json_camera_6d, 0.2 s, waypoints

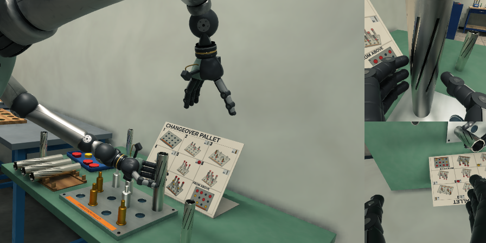R 83 -48 881, 11 90 43, -75 -21 63, 126, tips 0 -75 145, 23 74 147, 0 74 147, -23 74 147. L -85 211 1056, 88 39 -28, -36 14 -92, 49, tips 0 33 144, 23 -33 146, 0 -33 147, -23 -33 146. Base. Camera 524, 12 -98 -18
{"right": {"position": [0.083, -0.048, 0.881], "rotation": [-0.656, 0.393, -0.644, -0.746, -0.209, 0.632], "gripper": 0.126, "thumb": [0.000, -0.075, 0.145], "index": [0.023, 0.074, 0.147], "middle": [0.000, 0.074, 0.147], "ring": [-0.023, 0.074, 0.147]}, "left": {"position": [-0.085, 0.211, 1.056], "rotation": [0.319, -0.910, -0.264, -0.356, 0.142, -0.923], "gripper": 0.049, "thumb": [0.000, 0.033, 0.144], "index": [0.023, -0.033, 0.146], "middle": [0.000, -0.033, 0.147], "ring": [-0.023, -0.033, 0.146]}, "base": [0.000, 0.000, 0.000]}

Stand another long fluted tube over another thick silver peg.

{"right": {"position": [0.083, -0.048, 0.881], "rotation": [-0.656, 0.392, -0.644, -0.746, -0.209, 0.632], "gripper": 0.126, "thumb": [0.000, -0.075, 0.145], "index": [0.023, 0.074, 0.147], "middle": [0.000, 0.074, 0.147], "ring": [-0.023, 0.074, 0.147]}, "left": {"position": [-0.090, 0.208, 1.058], "rotation": [0.319, -0.911, -0.263, -0.356, 0.143, -0.924], "gripper": 0.055, "thumb": [0.000, 0.037, 0.144], "index": [0.023, -0.035, 0.146], "middle": [0.000, -0.036, 0.146], "ring": [-0.023, -0.035, 0.146]}, "base": [0.000, 0.000, 0.000]}
